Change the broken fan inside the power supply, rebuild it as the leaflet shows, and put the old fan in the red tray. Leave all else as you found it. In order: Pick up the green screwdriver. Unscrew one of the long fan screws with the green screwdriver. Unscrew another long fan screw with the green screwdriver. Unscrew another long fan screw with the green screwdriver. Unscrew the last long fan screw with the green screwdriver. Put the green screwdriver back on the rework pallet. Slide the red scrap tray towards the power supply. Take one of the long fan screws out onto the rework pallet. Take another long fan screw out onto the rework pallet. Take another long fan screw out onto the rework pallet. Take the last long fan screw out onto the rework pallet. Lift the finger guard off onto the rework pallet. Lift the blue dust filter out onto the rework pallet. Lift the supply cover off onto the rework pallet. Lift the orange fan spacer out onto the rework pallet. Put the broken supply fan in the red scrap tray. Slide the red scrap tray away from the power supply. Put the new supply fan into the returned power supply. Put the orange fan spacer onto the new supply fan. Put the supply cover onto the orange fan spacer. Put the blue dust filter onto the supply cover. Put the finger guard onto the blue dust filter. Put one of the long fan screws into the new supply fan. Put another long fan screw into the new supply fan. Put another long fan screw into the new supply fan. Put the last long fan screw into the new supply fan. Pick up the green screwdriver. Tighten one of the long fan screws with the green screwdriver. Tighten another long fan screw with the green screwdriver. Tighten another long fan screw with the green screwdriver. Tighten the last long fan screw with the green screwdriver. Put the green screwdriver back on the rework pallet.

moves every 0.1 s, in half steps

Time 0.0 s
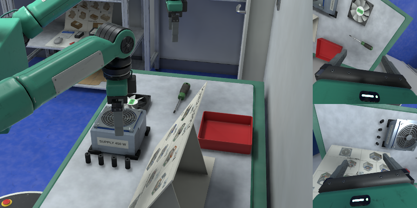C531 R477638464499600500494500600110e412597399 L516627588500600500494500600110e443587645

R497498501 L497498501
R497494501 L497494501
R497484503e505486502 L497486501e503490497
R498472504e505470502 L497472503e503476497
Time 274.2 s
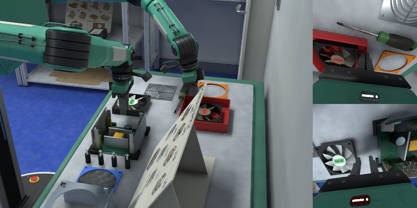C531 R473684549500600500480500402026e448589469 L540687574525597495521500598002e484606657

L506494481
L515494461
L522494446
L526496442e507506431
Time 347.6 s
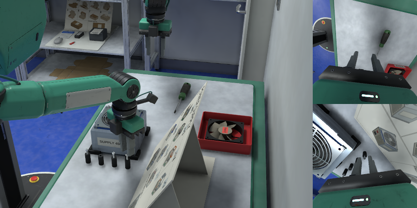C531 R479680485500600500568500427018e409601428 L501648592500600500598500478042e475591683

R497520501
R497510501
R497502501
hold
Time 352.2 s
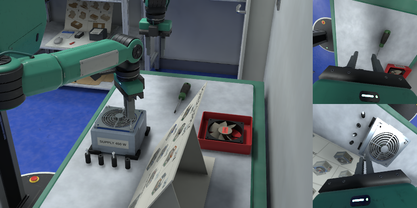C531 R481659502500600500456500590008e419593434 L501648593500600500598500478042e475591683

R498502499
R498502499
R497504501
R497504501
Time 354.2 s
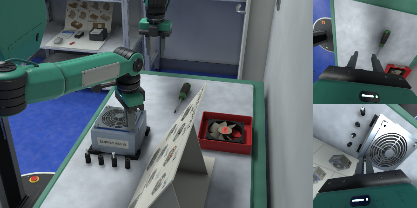C531 R481669502500600500456500590008e419596434 L501648593500600500598500478042e475591683

R499508502
R498498499
hold
hold
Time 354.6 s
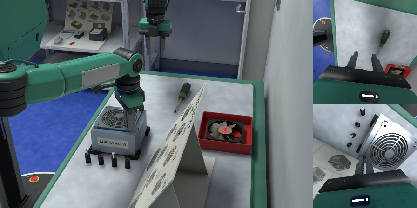C531 R481669502500600500456500590008e419597434 L501648593500600500598500478042e475591683

hold
hold
hold
R500500500500546500500
R500500500500592500500
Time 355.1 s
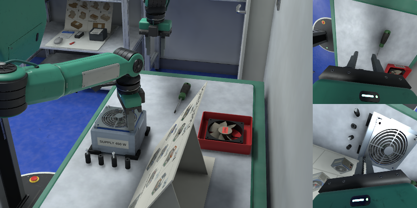C531 R480669502500600500479500598008e419597434 L501648593500600500598500478042e475591683

R500500500501608498500
R500500500501608498500e500506500
R498500499501610498500
R498500499502610501500e502500501
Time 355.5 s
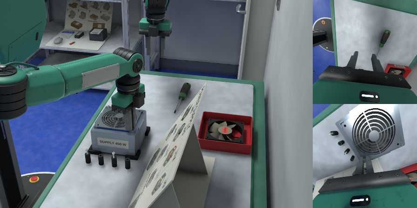C531 R481669502500600500558500581008e419598434 L501648593500600500598500478042e475590683

R499500497502608501500
R499500497500608500500
R499500497500608500500
R499500497500610500500
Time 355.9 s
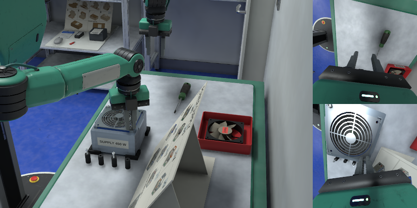C531 R481669502499600500599501513008e419599434 L501648593500600500598500478042e475591683

R499500497500610500500
R497500497500610500500e500500500
R496500498500610500500
R496500498498610499500
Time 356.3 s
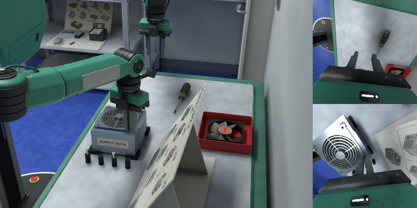C531 R481669502500600501582501443008e419600434 L501648593500600500598500478042e475591683

R496500498500608500500
R496500498500610500500
R496500498500608500500e505504504
R496500498500610500500
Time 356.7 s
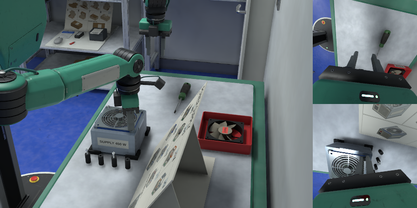C531 R481670502500600500504500400008e419601434 L501648593500600500598500478042e475591683

R496500498502608501500
R496500500502608501500
R496500500500608500500e505504504
R496500500500608500500
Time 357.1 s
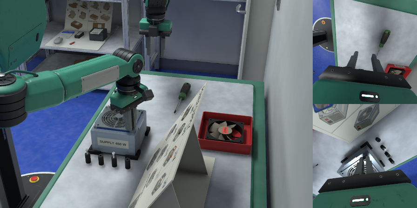C531 R481670502501600500436501423008e418603434 L501648592500600500598500478042e475591683

R496500500502608501500
R497500501502610501500
R497500501502608501500e505504504
R497500501502600501500
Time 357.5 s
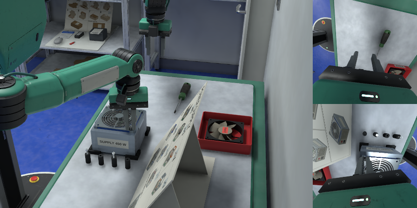C531 R481670502501600500400501496008e418604434 L501648592500600500598500478042e475591683

R497500501502562501500
R497500501500522500500
hold
hold
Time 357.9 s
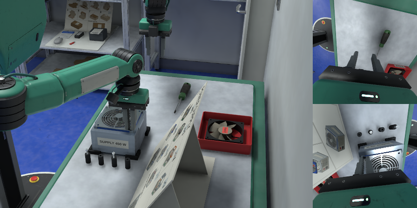C531 R481670502501600500403501524008e418604434 L501648592500600500598500478042e475591683

R497500501500498500510
hold
hold
R499498502500500500500
hold
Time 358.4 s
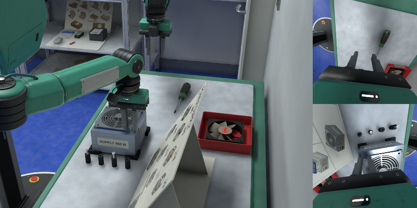C531 R481670502500600500403500523018e418605434 L501648592500600500598500478042e475591683

R498498499
R498494499
R496474498500496500500
R495458498500488500500
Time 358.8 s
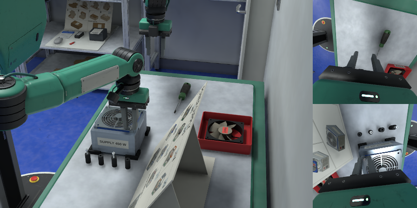C531 R481669502500600500403500523018e418604434 L501648592500600500598500478042e475591683

R491470491500456500500
R485494484500422500500
R482506481498406499500
R482508481498402499500e483496488
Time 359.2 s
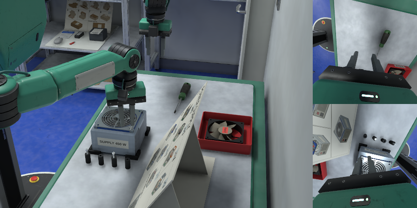C531 R478665499500600500404500472018e415602431 L501648593500600500598500478042e475591683

R483506479500402500500e482494487
R483506479500402500500e482494487
R482508481498400499500
R482506481498402499500
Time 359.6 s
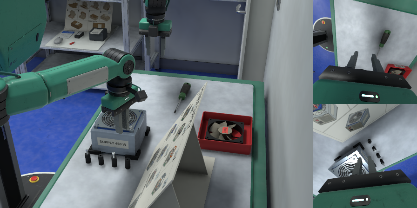C531 R475667494500600500450500414018e410601428 L501648593500600500598500478042e475591683

R482506481498402499500
R483508479498400499500
R482508481500400500500e481498489
R482508481500404500503e481494489
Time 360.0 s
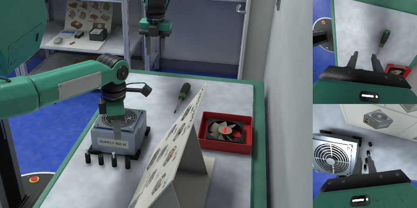C531 R471669490500600500523500403018e405601425 L501648592500600500598500478042e475591683

R484510482498406499500e483494490
R486514483498418499500
R491528491500450500500
R495540498499482502500
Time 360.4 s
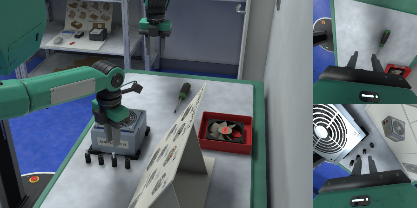C531 R468673487500600500572500430021e402601424 L501648592500600500598500478042e475591683

R497526501
hold
hold
hold
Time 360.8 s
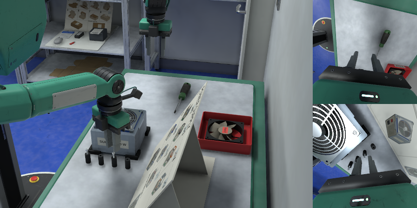C531 R468677487500600500573500432021e402603424 L501648592500600500598500478042e475591683

hold
hold
R499510502
R497522501500500500497
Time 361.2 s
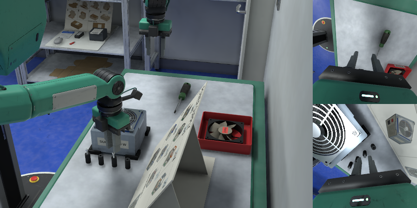C531 R468677487500600500573500431021e402603424 L501648592500600500598500478042e475591683

R497524501
R497518501
R497510501
hold
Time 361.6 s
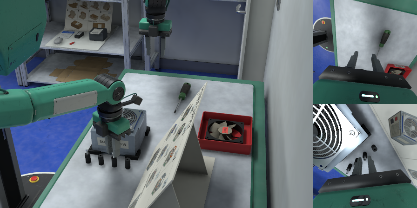C531 R468682487500600500573500431018e403605425 L501648592500600500598500478042e475591683

hold
R499498502501500498482
hold
hold
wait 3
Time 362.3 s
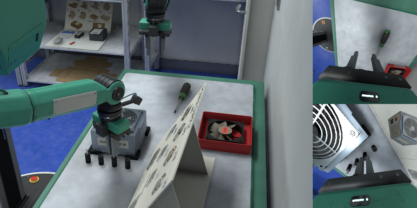C531 R468682487500600500573500431008e402605424 L501648592500600500598500478042e475591683

R497474501
R497448501
R497430501
R497420501499498502500
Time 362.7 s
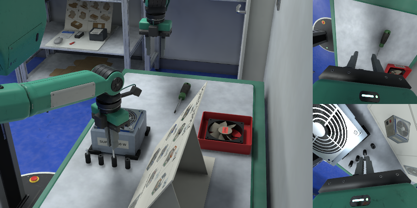C531 R468675487501600500573500431008e401602424 L501648592500600500598500478042e475591683

R498414504499492502500e503464499
R502414510500482500500e510462502
R508436521500460500500
R512462532498436499500
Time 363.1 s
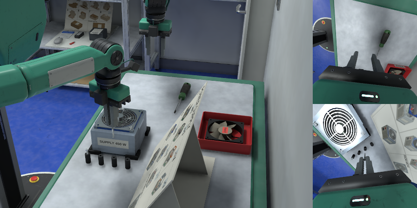C531 R469656489500600500583500445008e403594424 L501648592500600500598500478042e475591683

R516482542498416499500
R521492547500406500500
R520496548500404500500e549496529 Le501502498
R517496549498402499500e546492530
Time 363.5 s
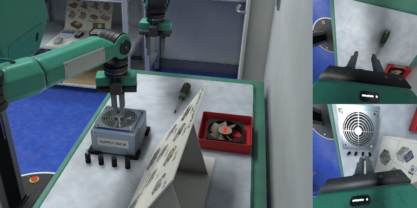C531 R474654499500600500600500510008e412594429 L501648592500600500598500478042e475591683

R517496549498402499500
R518498548500404500500
R520496548500402500500
R518496548500402500500
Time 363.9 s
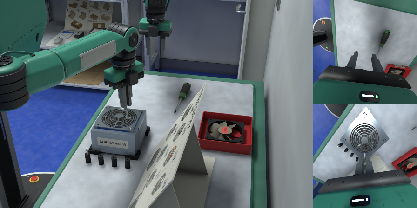C531 R478653509500600500566500575008e421593436 L501648593500600500598500478042e475591683

R518496548500402500500e541496536
R518496548499402497500
R519496550499400497500
R518496548498402499500
